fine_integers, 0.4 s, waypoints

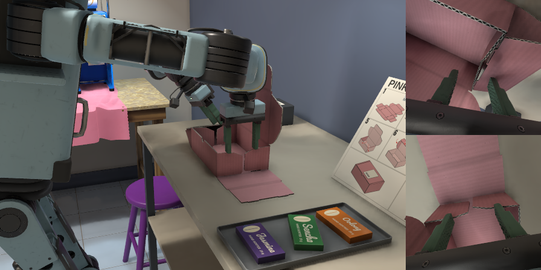R 490 -102 82, 1 0 -100, -100 0 -1, 68. L 506 120 90, 54 -22 -81, -1 97 -26, 51. Base. Camera 32 -1086 494, 31 89 -33, 94 -34 -1
48997,-10181,8225,-22140,22171,-61,6835,50595,12049,8970,-1070,25509,-3347,5100,0,0,0

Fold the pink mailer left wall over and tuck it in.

48978,-10268,6828,-22134,22237,-8,6931,50539,11050,5900,-413,25872,-1407,3941,0,0,0
